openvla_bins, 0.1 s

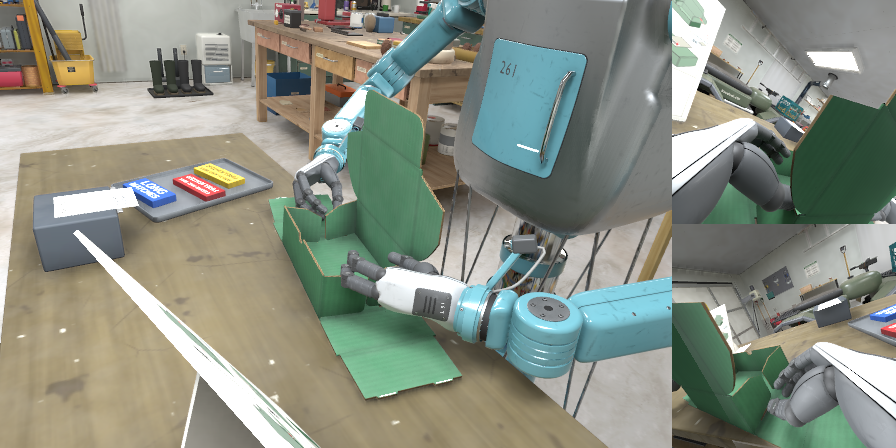R -13 -27 848, 37 76 -53, -89 14 -43, 14, tips 15 32 124, 22 62 125, 4 62 125. L 53 48 627, -36 -28 89, 93 -1 37, 45, tips 16 -17 124, 21 -77 126, 4 -77 125. Base. Camera 404, 6 -89 -46

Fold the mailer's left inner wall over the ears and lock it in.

121 120 132 138 112 139 41 128 128 128 128 128 128 128 128 128 128 128 128 128 128 128 122 128 128 128 128 128 128 128 128 128 128 128 128
